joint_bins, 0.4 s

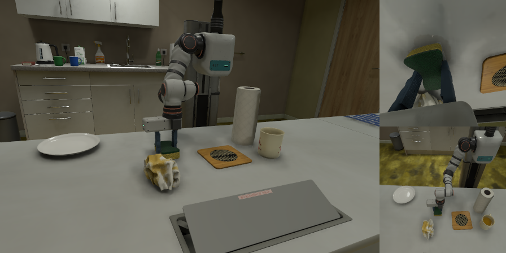R joints 16 26 95 27 -106 -2, 433 -342 20, 7 1 -100, -7 100 0, 48. Torso joints 711. Camera 1125 -567 346, -88 36 -32, 37 93 5

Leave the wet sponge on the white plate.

97 161 156 163 139 146 121 128
